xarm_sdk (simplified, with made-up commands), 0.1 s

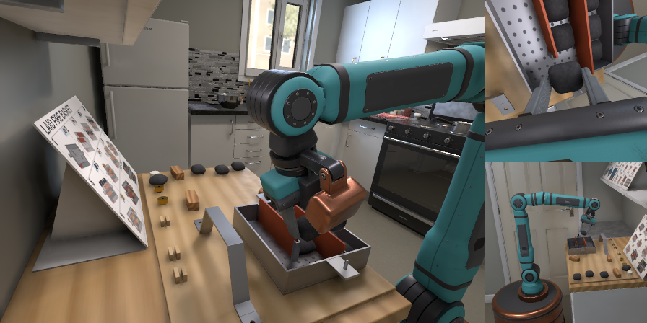R 506 62 116, -36 -9 -93, -91 -20 37, 47. Camera 716 420 355, -22 -92 -32, -98 20 7
arm.set_servo_cartesian([506.5, 62.5, 115.9, 158.4, -0.7, -77.4])
arm.set_gripper_position(366)

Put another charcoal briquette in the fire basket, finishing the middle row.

arm.set_servo_cartesian([505.4, 69.7, 114.3, 158.1, -0.1, -77.6])
arm.set_gripper_position(351)
